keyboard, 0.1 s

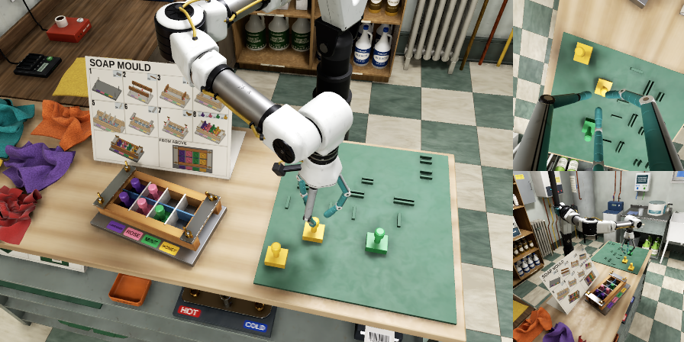R 85 797 535, 0 100 0, 44 0 90, 32, tips 0 -22 200, 19 11 200, -19 11 200. Base. Camera 914, -5 76 64, 100 6 0

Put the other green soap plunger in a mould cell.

> d25 f1 s4 x1
